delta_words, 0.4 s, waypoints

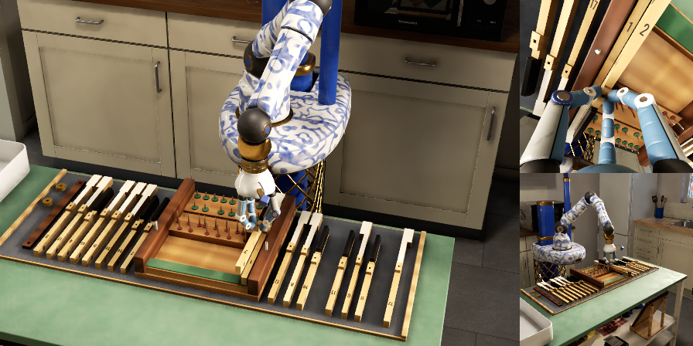R -3 1100 1452, 1 100 -8, -96 4 29, 6, tips 0 -16 146, 5 7 143, -5 7 142. Base. Camera 1197, 0 55 83, 100 -1 0

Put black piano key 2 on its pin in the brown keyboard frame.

R down 10 tipaway 0 open 7t500524486i480484482m520485483 B500500500
